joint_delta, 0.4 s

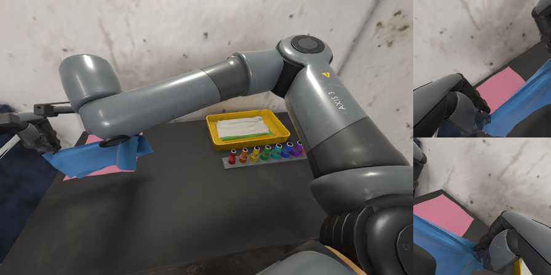R joints 101 46 -79 118 67 -89 105, 531 48 1013, 4 4 -100, 99 -16 3, 0, tips 14 38 121, 24 48 124, 6 54 123, -13 47 121. L joints -47 126 54 122 86 -45 52, 556 230 1007, 3 -4 -100, -99 16 -3, 0, tips 17 -35 123, 24 -49 124, 6 -44 123, -13 -48 121. Torso joints 552. Base. Camera 127 -31 1312, 68 -28 -68, -38 -92 0

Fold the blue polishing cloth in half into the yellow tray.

R530407498499527449609500t507526488i499481490m500495497r499501500 L511365482559505470395500t504468485i498519490m500507496r500500500 T498 B500500500
